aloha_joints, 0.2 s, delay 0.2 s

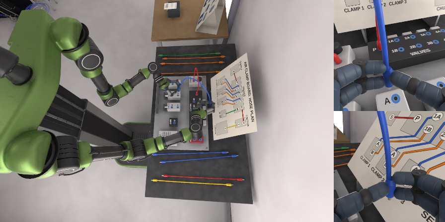R joints -20 24 66 68 -70 1, 676 168 1015, 66 73 -19, 74 -59 32, 4, tips 0 -9 128, 12 12 131, -12 12 132. L joints 38 -16 111 64 -97 15, 475 283 949, 87 -19 -46, -28 -95 -13, 4, tips 0 9 128, 12 -12 131, -12 -12 132. Torso joints 700. Base. Camera 532 -246 2014, -12 33 -94, 99 5 -11
[0.662, -0.279, 1.935, 1.119, -1.689, 0.255, 0.03, 0.000, 0.009, 0.128, 0.012, -0.012, 0.131, -0.012, -0.012, 0.132, -0.353, 0.426, 1.152, 1.188, -1.215, 0.017, 0.03, 0.000, -0.009, 0.128, 0.012, 0.012, 0.131, -0.012, 0.012, 0.132, 0.700, 0.000, 0.000, 0.000]

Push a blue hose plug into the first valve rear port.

[0.903, -0.254, 1.748, 1.256, -1.620, -0.032, 0.00, 0.000, -0.002, 0.121, 0.012, -0.002, 0.125, -0.012, -0.001, 0.125, -0.510, 0.399, 0.991, 1.322, -0.982, 0.043, 0.00, 0.000, 0.002, 0.120, 0.012, 0.002, 0.125, -0.012, -0.001, 0.124, 0.701, 0.000, 0.000, 0.000]
